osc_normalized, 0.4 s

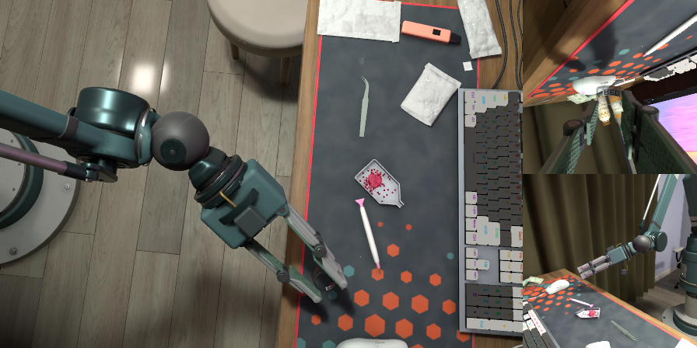R 835 575 100, 91 16 -37, -5 96 29, 36. Camera 775 505 914, -15 12 -98, 61 79 0

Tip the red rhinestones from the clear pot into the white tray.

[-0.001, -0.091, -0.243, -0.320, -0.493, 0.076, 0.58]
